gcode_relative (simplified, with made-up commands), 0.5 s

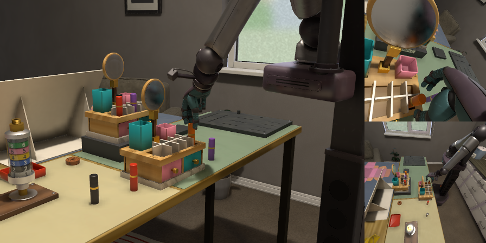R 295 313 146, 0 -2 -100, 92 -40 1, 48, tips 15 15 125, 24 78 126, 6 78 125, -10 41 64, -22 39 58. Base. Camera -610 1138 452, 73 -64 -24, -65 -76 1

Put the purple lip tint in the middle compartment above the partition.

G91 G1 X16.0 Y-63.9 Z-8.7 A0.8 B-0.4 C-18.8 S48.0
M100 (ring) 0.0 -0.1 1.1
